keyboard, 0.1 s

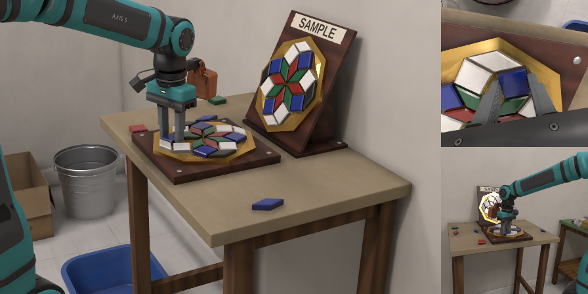R -102 534 1300, 0 100 0, -76 0 65, 37. Camera 579, 1 40 92, 100 -1 0

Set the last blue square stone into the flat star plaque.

> z15
